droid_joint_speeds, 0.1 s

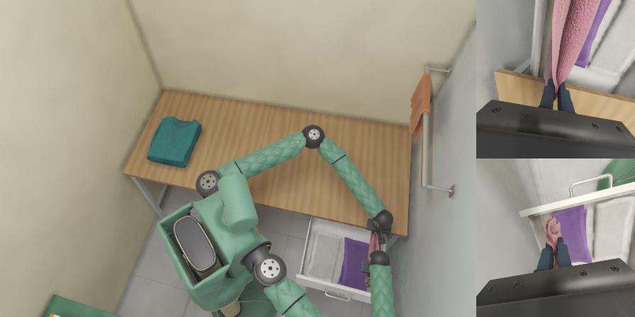R joints 85 84 -97 132 78 -84 6, 524 -455 904, 0 -6 -100, -67 74 -5, 9. L joints 99 -5 -111 86 95 -70 131, 691 -305 904, 9 2 -100, -67 74 -4, 9. Torso joints 665. Base. Camera -106 -579 2698, 21 50 -84, 85 -52 -10

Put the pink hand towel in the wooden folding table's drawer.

[-0.07, 0.00, -0.03, -0.02, -0.07, 0.08, 0.00, 0.95, -0.05, -0.01, -0.03, 0.01, -0.09, 0.06, 0.04, 0.96, -0.001, 0.000, 0.000, 0.00]
